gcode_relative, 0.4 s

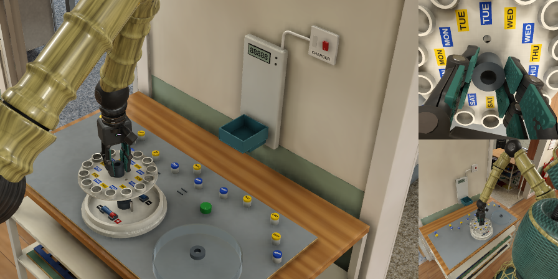R 579 -45 163, 0 1 -100, -90 44 1, 33. Base. Camera -396 -1066 1243, 66 48 -58, 60 -80 2

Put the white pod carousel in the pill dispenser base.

G91 G1 X-2.7 Y-15.3 Z-2.4 A0.0 B0.0 C0.0 S27.6
